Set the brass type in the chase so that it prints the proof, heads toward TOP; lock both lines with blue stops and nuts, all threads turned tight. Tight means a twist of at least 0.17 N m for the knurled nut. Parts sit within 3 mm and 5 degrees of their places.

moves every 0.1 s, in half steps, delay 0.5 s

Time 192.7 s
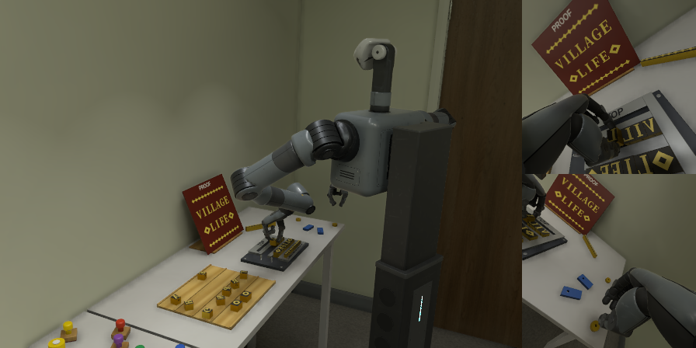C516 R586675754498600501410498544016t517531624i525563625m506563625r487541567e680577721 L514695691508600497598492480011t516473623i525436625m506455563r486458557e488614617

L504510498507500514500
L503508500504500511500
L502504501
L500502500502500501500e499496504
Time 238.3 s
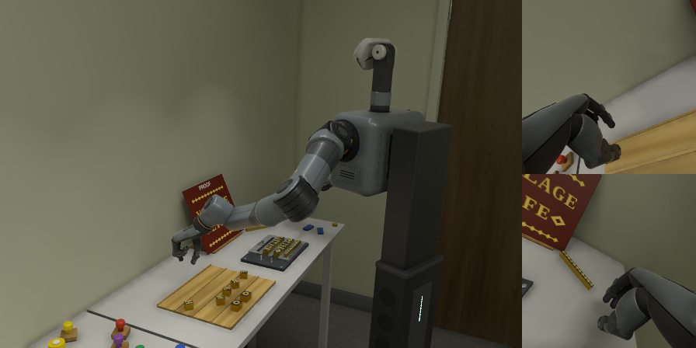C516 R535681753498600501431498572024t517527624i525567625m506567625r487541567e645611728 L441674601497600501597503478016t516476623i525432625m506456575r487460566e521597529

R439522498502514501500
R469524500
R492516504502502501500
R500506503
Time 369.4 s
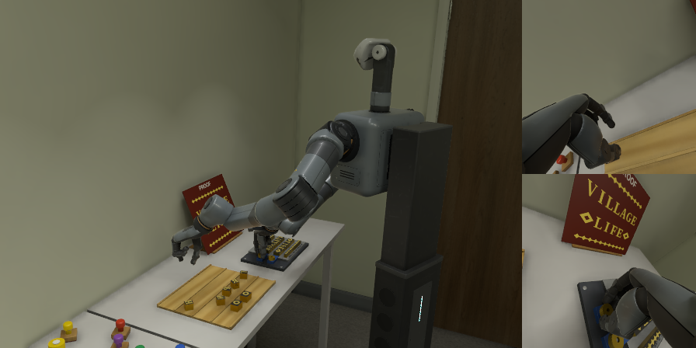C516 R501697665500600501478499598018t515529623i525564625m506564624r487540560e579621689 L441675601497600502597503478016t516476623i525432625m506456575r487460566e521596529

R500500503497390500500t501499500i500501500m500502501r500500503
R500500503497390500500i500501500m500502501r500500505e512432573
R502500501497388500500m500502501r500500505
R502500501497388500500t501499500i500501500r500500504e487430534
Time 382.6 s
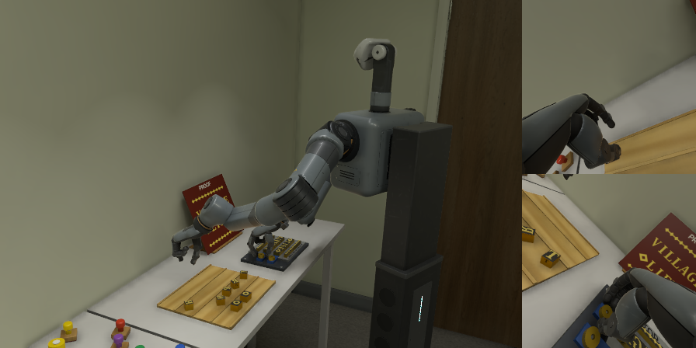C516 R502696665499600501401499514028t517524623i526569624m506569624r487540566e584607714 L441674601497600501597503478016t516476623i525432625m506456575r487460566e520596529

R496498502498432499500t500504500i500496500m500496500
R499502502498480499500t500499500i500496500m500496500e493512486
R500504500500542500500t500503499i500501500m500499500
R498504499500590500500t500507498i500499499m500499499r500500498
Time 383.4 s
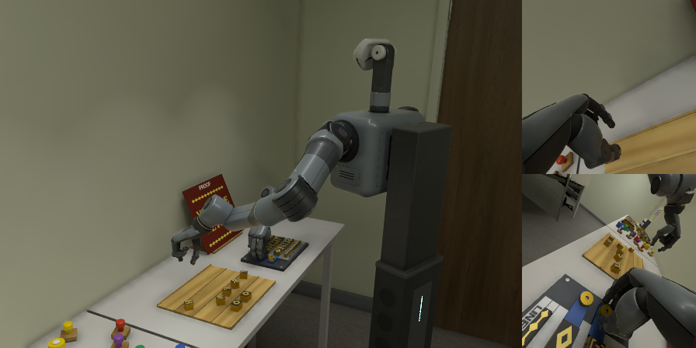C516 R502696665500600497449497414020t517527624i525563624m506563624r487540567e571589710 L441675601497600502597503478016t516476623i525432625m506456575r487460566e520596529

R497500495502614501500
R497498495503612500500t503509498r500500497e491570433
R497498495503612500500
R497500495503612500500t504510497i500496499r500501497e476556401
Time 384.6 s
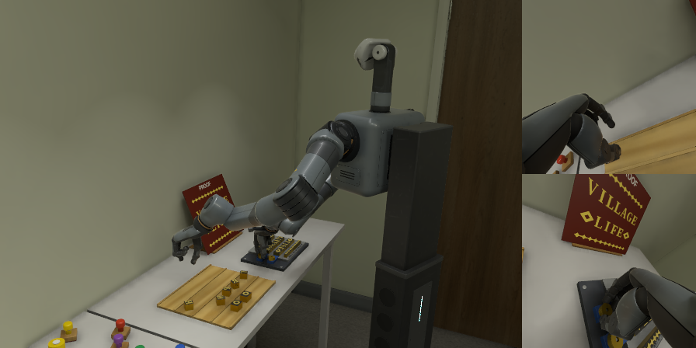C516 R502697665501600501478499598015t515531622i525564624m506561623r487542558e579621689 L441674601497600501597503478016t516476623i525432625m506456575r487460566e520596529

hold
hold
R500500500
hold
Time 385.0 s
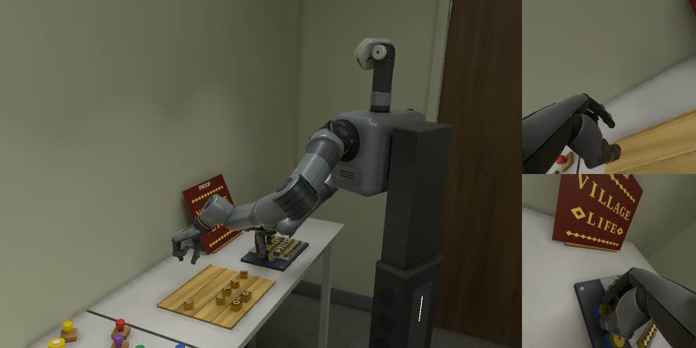C516 R502697665501600502482499598015t515531623i525564624m506562623r487542556e578621685 L441674601497600501597503478016t516476623i525432625m506456575r487460566e520596529

hold
hold
hold
hold
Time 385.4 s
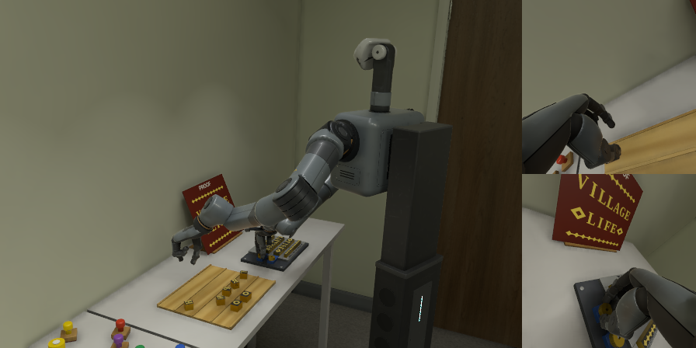C516 R502697665501600502482498598015t515531623i525564624m506562623r487542556e578621686 L441674601497600501597503478016t516476623i525432625m506456575r487460566e520596529

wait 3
Rt502505499i500497499m500498499
R497498500t500501500i500499500m500499500
R496498499t500499500i500501500m500501500
Rt500499500i500502500m500502500
Rt501498500i500503500m500503500
Rt501497500i500503500m500503500
Ri500502500
hold
Rt500498500m500502500r500499504
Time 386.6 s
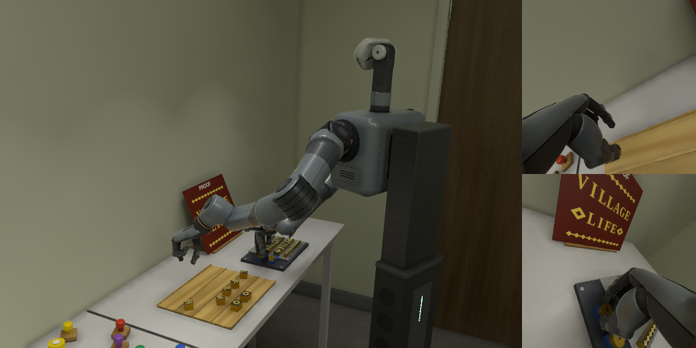C516 R502697665501600502483499598018t515530623i525565624m506563624r487542556e578621685 L441674601497600501597503478016t516476623i525432625m506456575r487460566e520596529

Rt501498500r500498506
Ri500501500m500502500r500498507
Rm500502501r500499506
Rr500500504
Rr500500503
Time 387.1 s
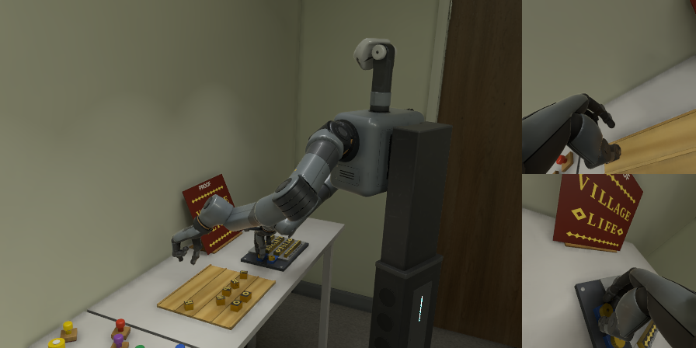C516 R501697665501600502483499598024t516527623i525568624m506566624r487542556e578621685 L441674601497600501597503478016t516476623i525432625m506456575r487460566e520596529

hold
hold
R500498500499454502500
R500498500499408502500e523476600
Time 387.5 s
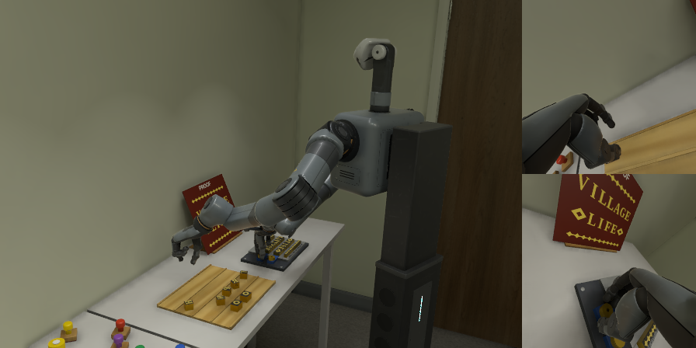C516 R501697665501600502482499598027t517525623i526569624m506568624r487540564e578621685 L441674601497600501597503478016t516476623i525432625m506456575r487460566e520596529

R503500503497390500500
R503502503497386500500e522446602
R504502501497386500500
R503502500498386499500e512434573
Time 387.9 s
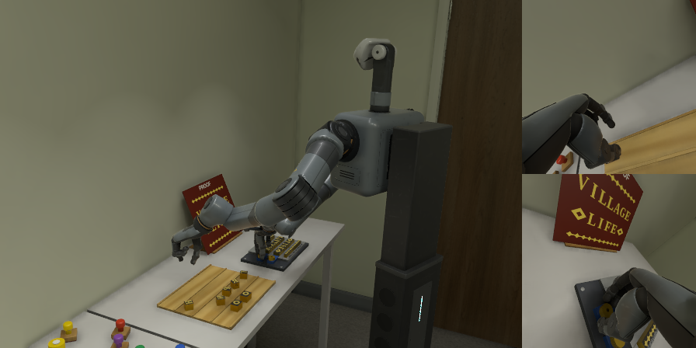C516 R501697664501600502479499598028t517525623i526569624m506569625r487540567e578621685 L441674601497600502597503478016t516476623i525432625m506456575r487460566e520596529

R501500498498386499500e501428555
R502498501497394500500
R502498504497432500500
hold
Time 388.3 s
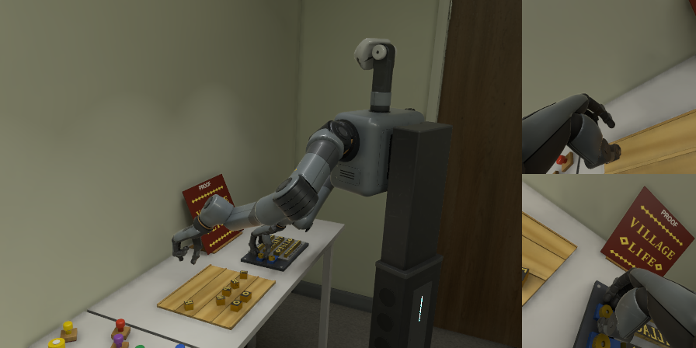C516 R501697665499600501415499552028t517525623i526569624m506569625r487540567e583613706 L441674602497600501597503478016t516476623i525432625m506456575r487460566e520596529

hold
hold
hold
Rt500501500i500498500m500497500
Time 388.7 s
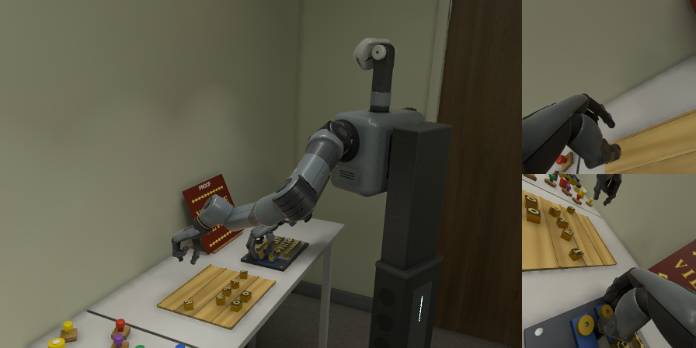C516 R502697665498600500403498478028t517525623i526569624m506569625r487540567e583600718 L441674601497600502597503478016t516476623i525432625m506456575r487460566e520596529

Rt500504500i500496500m500495500
Rm500495500
Ri500496500m500495500
Rt500498500i500496500m500495500
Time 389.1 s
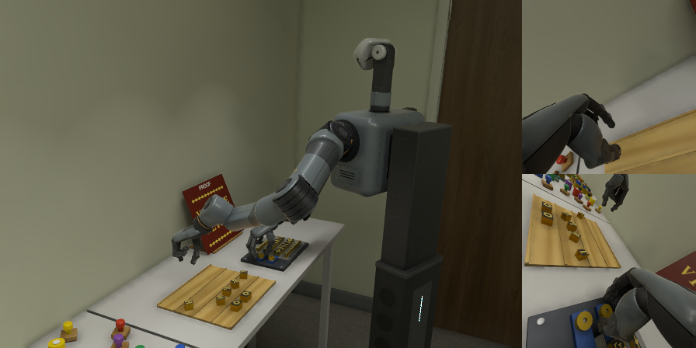C516 R502697665499600499404498473028t517525623i526569624m506569625r487540567e583598719 L441674601497600502597503478016t516476623i525432625m506456575r487460566e520596529

Ri500496500m500495500
Ri500496500m500495500
Rt500501500i500499500m500499499
Rt501513497i500495498m500495497r500500499
R503500500t503525492i499489496m500489494r500500497
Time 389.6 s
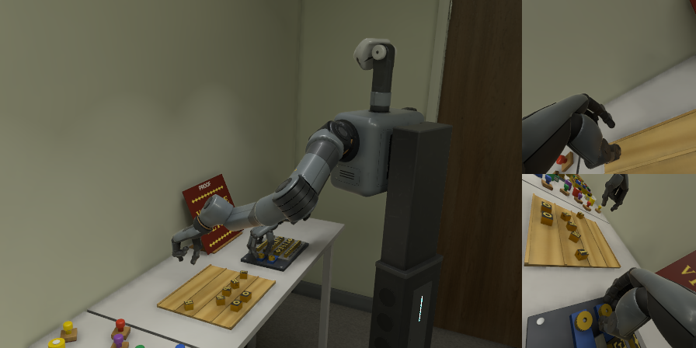C516 R502697665499600499404498473020t517528623i525565624m506564625r487540567e583598719 L441674601497600501597503478016t516476623i525432625m506456575r487460566e520596529

Rt504532488i499485494m500485493
Rt504529489i499485494m500485493r500500497
Rt504529489i499483494m500485493r500500497
Rt504529488r500500497
Rr500500497
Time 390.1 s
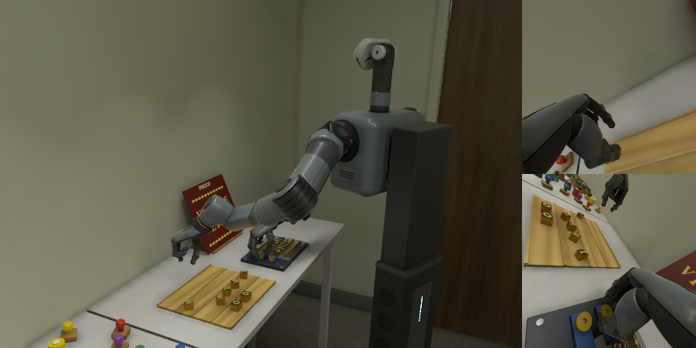C516 R502697665499600499404498473017t517527623i525562625m506560624r487540566e583598719 L441675601497600502597503478016t516476623i525432625m506456575r487460566e520596529

Ri499484494r500500497
hold
R500500500500508500500
R500500500498522499500m500485492r500501498e503508497
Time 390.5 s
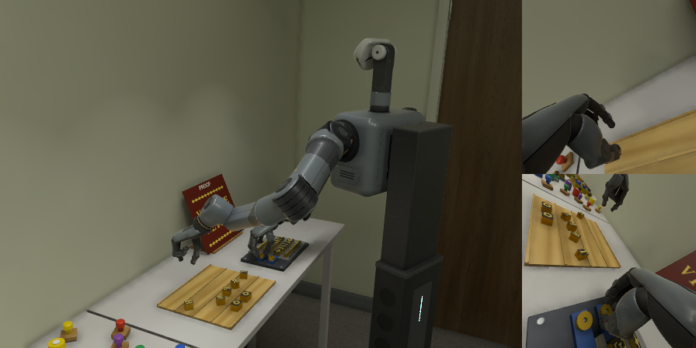C516 R502697665499600499404498473014t516530623i525561624m506559624r487540563e583598719 L441674601497600501597503478016t516476623i525432625m506456575r487460566e520596529

R501500498498534499500
R501500498500538500500
R501500498500538500500r500501499
R500500497500536500500e502520488
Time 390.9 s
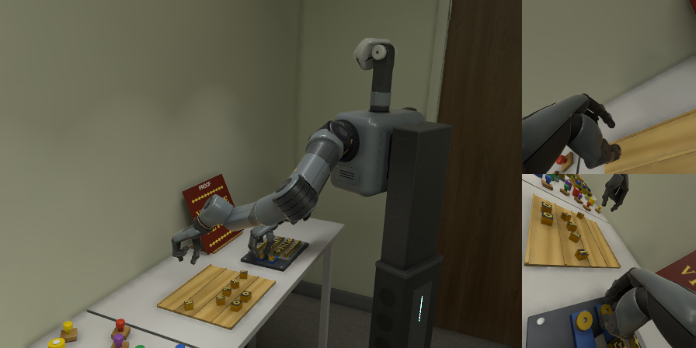C516 R502697665499600499404498473013t516530623i525561624m506559624r487540559e583598719 L441674601497600501597503478016t516476623i525432625m506456575r487460566e520596529

R501498498500528500500
R501498498498514499500
hold
R501498498500500500500
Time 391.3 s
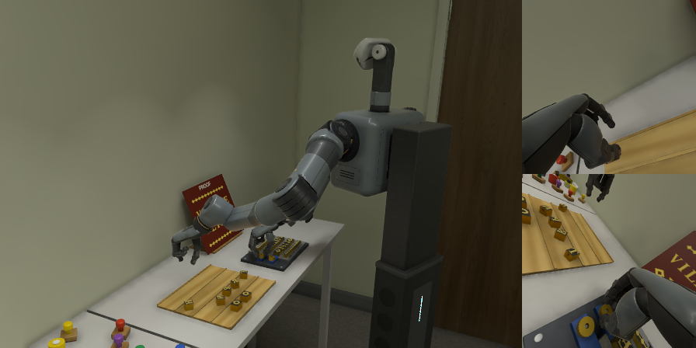C516 R502697665499600498400499494013t516530623i525561624m506559624r487541557e585602718 L441675601497600501597503478016t516476623i525432625m506456575r487460566e520596529

hold
hold
R500500497500514500500
R500498497500528500500
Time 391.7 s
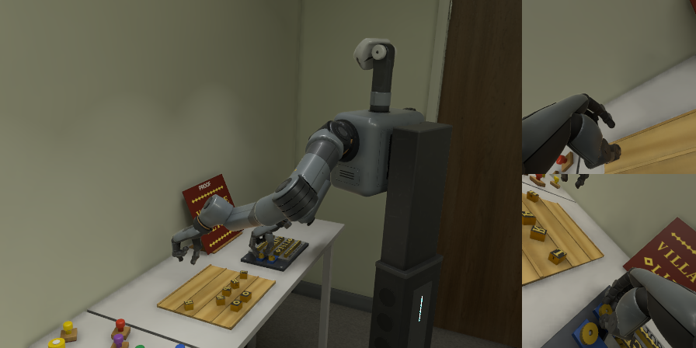C516 R502697665499600498401499514014t516530623i525561624m506559624r487542557e585605716 L441675601497600502597503478016t516476623i525432625m506456575r487460566e520596529

R501498498498522499500
hold
Rt506529488r500501500
hold
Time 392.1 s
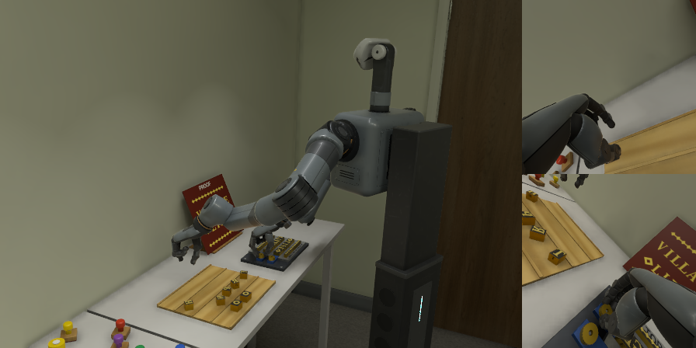C516 R502697665499600499401499514014t516530623i525561624m506559624r487542557e585605716 L441674601497600501597503478016t516476623i525432625m506456575r487460566e520596529

R501498498500502500500
R500498497500514500500
R500498497500526500500e494512485
R500498497500520500500
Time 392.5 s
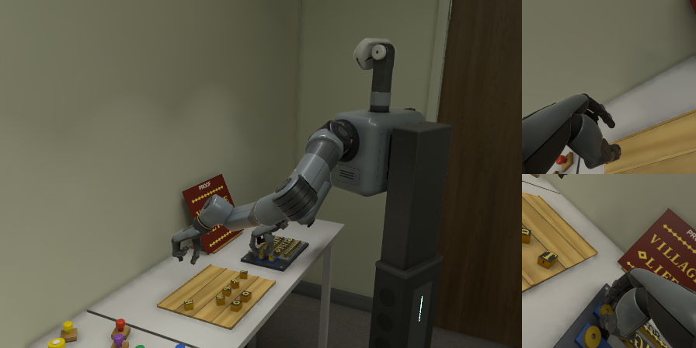C516 R502697665499600498404499527014t515530623i525561624m506559624r487542557e585608714 L441675601497600501597503478016t516476623i525432625m506456575r487460566e520596529

hold
hold
R500498497500514500500
R500498497500526500500
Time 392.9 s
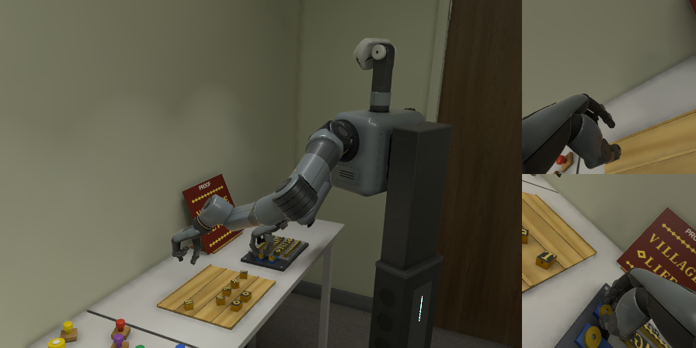C516 R502697665499600499405499531014t516530623i525561624m506559624r486543557e585608714 L441674602497600501597503478016t516476623i525432625m506456575r487460566e520596529

R500498497500520500500
hold
R501498498498502499500
Rt507530488m500484492
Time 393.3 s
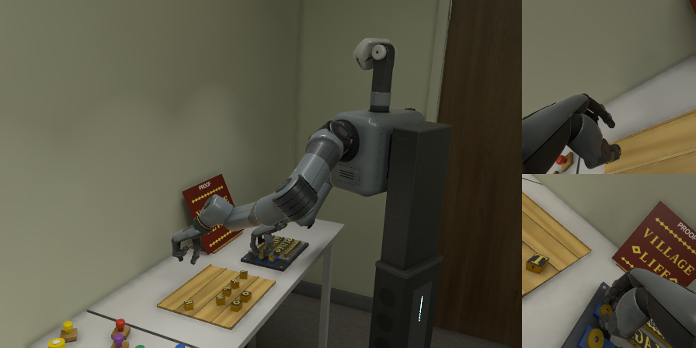C516 R502697665499600499408499539014t516530623i525561624m506559624r486543557e585609712 L441674601497600501597503478016t516476623i525432625m506456575r487460566e520596529

hold
R501498496500504500500
R501498496500516500500
R501498496500526500500e494510482
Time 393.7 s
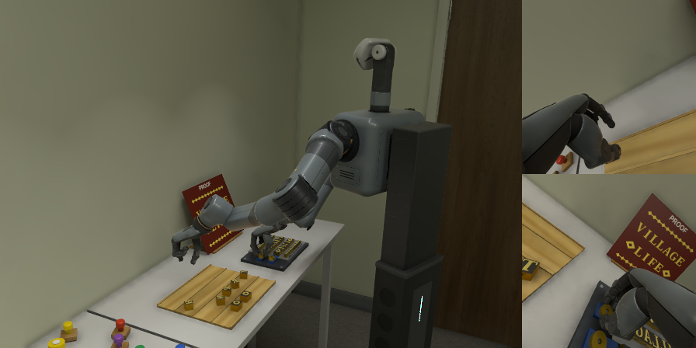C516 R502697665499600499414499550014t515530623i525561624m506559624r486543557e585612710 L441674601497600501597503478016t516476623i525432625m506456575r487460566e520596529

R501498496500520500500
hold
hold
R500498497497514500500
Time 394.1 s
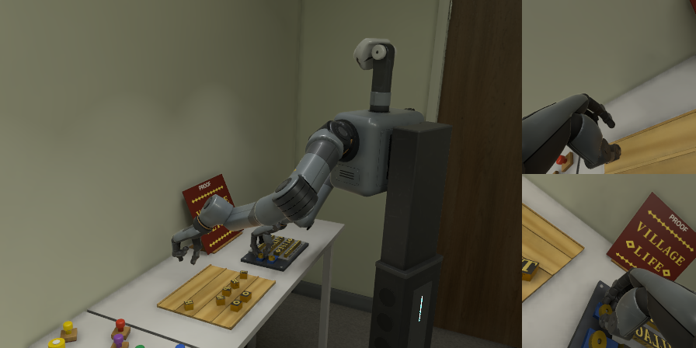C516 R502697665499600499414500551014t516530623i525561624m506559624r486543557e585612710 L441674601497600501597503478016t516476623i525432625m506456575r487460566e520596529

R500498497497526500500
R501498496500520500500
hold
hold
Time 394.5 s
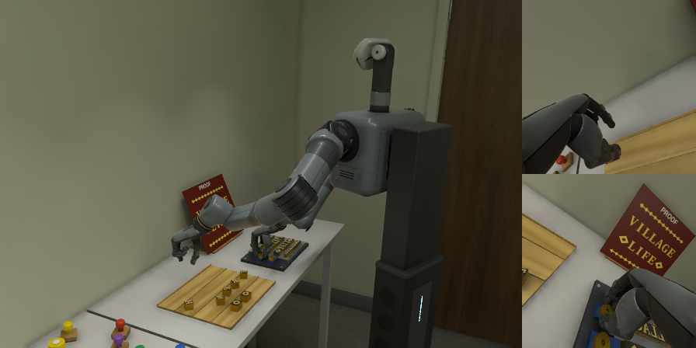C516 R502697665499600499421500562014t516530623i525561624m506559624r486543557e584614707 L441675601497600501597503478016t516476623i525432625m506456575r487460566e520596529

hold
R501498496498516499500t508530488
R501498496498528499500
R501498496500522500500
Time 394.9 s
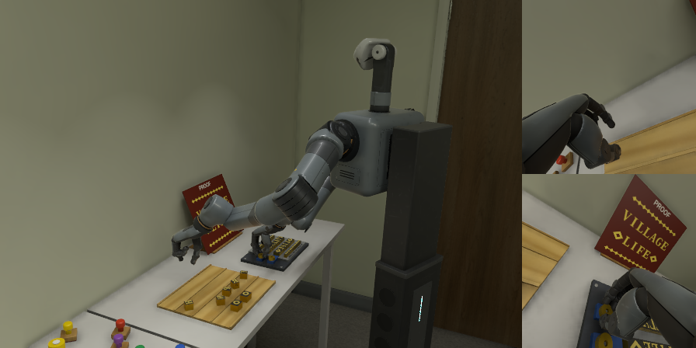C516 R502697665499600499429500570014t515530623i525561624m506559624r486543557e584616705 L441674601497600501597503478016t516476623i525432625m506456575r487460566e520596529

hold
hold
R501500498500500500500
hold
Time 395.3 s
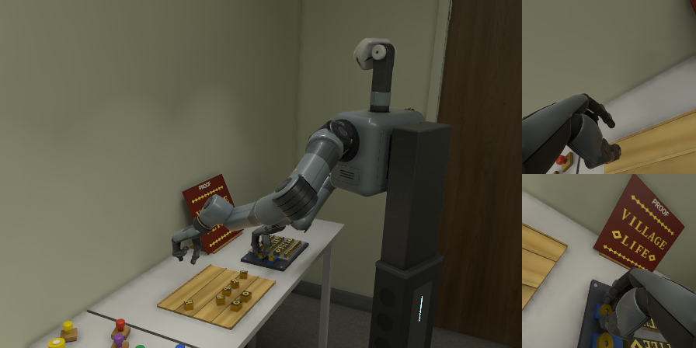C516 R502697665499600499432500574014t515530623i525561624m506559624r486543557e583617703 L441674602497600501597503478016t516476623i525432625m506456575r487460566e520596529

hold
hold
Rt508526490i499486494m500486493
R501498498t503511497i499494498m500494497
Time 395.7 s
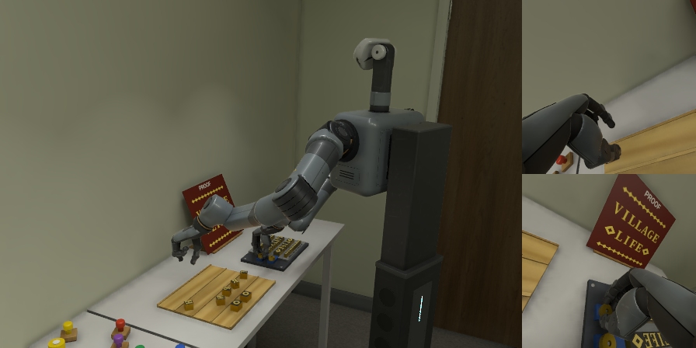C516 R502697665499600499439500580014t515530623i525561624m506559624r486543557e583618701 L441675602497600501597503478016t516476623i525432625m506456575r487460566e520596529

R500498497t500499500i500501500m500501500
Ri500501500
R500498497t500498500i500502500m500501500
Rt501498500i500502500m500501500
Rt501496500i500504500m500504500
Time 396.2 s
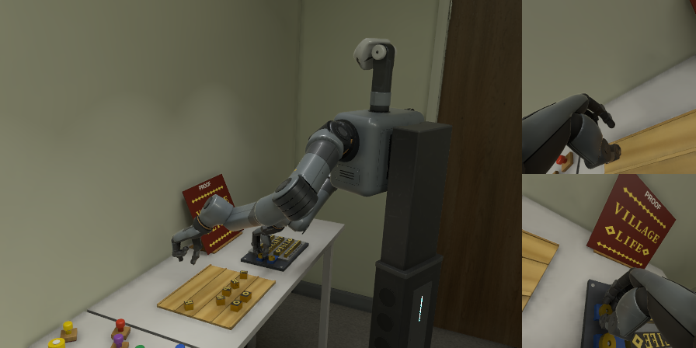C516 R502697665499600499439500579014t516530623i525561624m506559624r486543557e583618701 L441674601497600501597503478016t516476623i525432625m506456575r487460566e520596529

Ri500505500m500507499r500499505
Ri500503500m500507499
Rt501500501m500504500r500499505
Rm500501500r500499505
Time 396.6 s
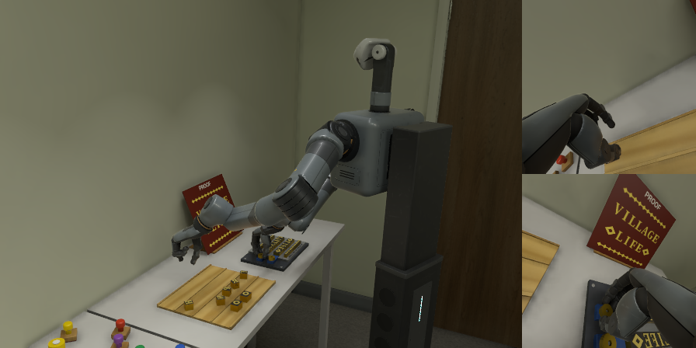C516 R501697665499600499439500579019t515528623i525564625m506563625r486543557e583618701 L441674601497600501597503478016t516476623i525432625m506456575r487460566e520596529

Rm500499500r500499505
Rr500499504
hold
hold
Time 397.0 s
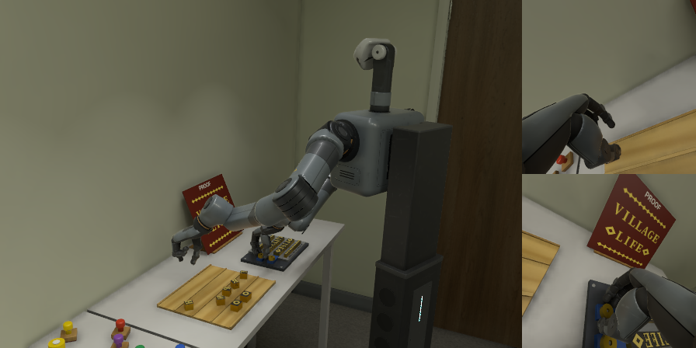C516 R501697665499600499439500579028t516525623i525568625m506569624r487542561e583618701 L441674601497600502597503478016t516476623i525432625m506456575r487460566e520596529

hold
hold
hold
R500500500500456500500
R500502500503412500500e510454569
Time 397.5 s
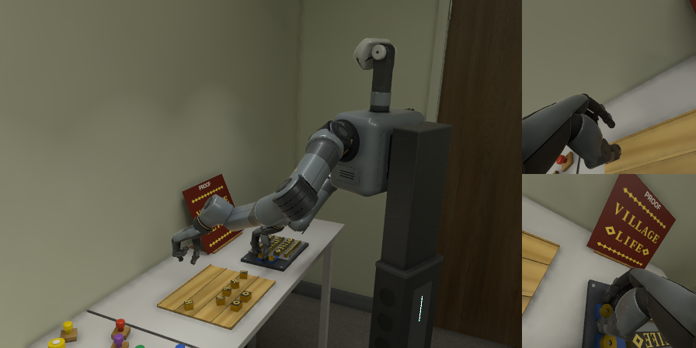C516 R501697665499600499439500580027t517525624i525568625m506569624r487540566e583618701 L441674601497600501597503478016t516476623i525432625m506456575r487460566e520596529

R503502503503394500500
R503500503500392500500e507434566
R502500501499392502500
R502500501499398502500
R502498501497436500500
R502498501497476500500
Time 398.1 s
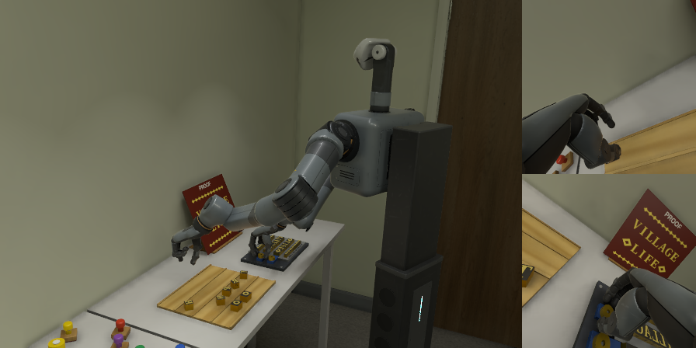C516 R501697664499600500413499549027t517525624i525568625m506569624r487540566e584614708 L441675601497600502597503478016t516476623i525432625m506456575r487460566e520596529

hold
hold
Rt500504500i500497500m500498500
Rt500506500i500495500m500495500
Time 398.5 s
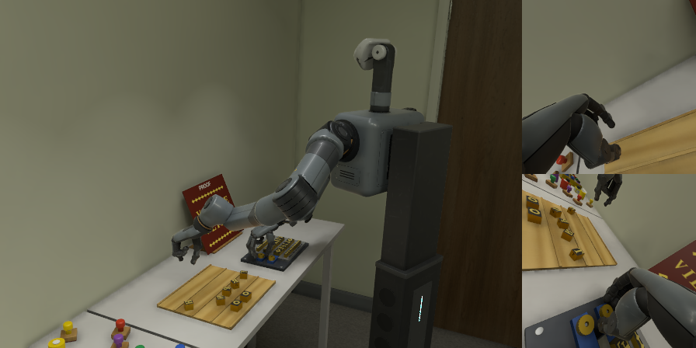C516 R502697665498600500403498477027t517525624i525568625m506569624r487540566e584601718 L441674601497600501597503478016t516476623i525432625m506456575r487460566e520596529

hold
Rt500500499i500495500m500495500
Rt500500499i500495500m500495500
Ri500495500m500495500
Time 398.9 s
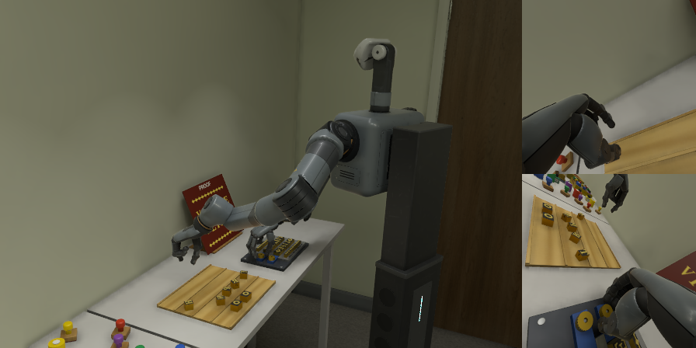C516 R502697665498600498404497473027t517525624i525568625m506569624r487540566e584599719 L441674601497600501597503478016t516476623i525432625m506456575r487460566e520596529

Rt501506499i500498499m500498499
Rt502519495i499493497m500494497r500500498
R502500501t504531489i499488495m500489494r500500497
Rt504533486i499485494m500486493
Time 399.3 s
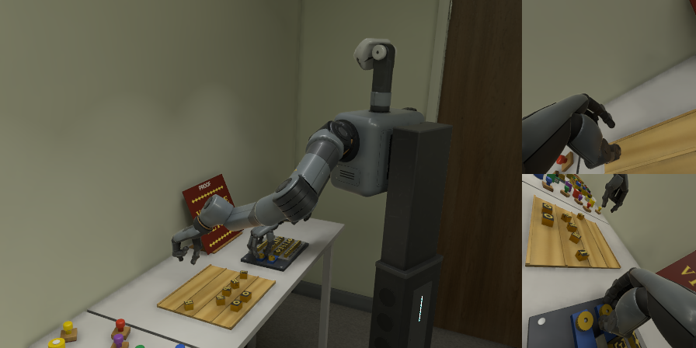C516 R502696665498600498404498473019t517528624i525563625m506564625r487540566e584599719 L441674601497600501597503478016t516476623i525432625m506456575r487460566e520596529

Ri499484494m500485493r500500497
Rr500500497
hold
Rr500500497
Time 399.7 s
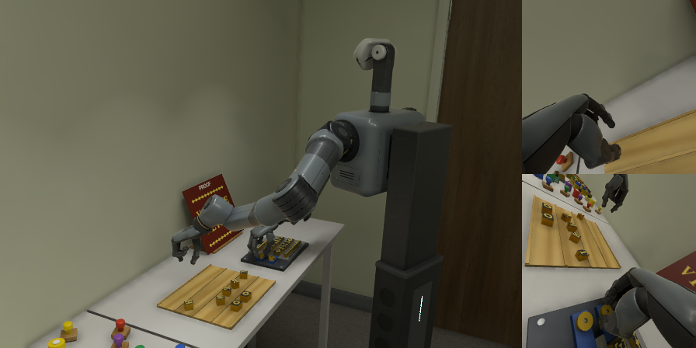C516 R502697665498600498404498473015t517530623i525561624m506562624r487540566e584599719 L441674601497600502597503478016t516476623i525432625m506456575r487460566e520596529

hold
R497498500500502500500
R497498500500516500500r500501498e500502497
R498498499500530500500
R497498500500536500500
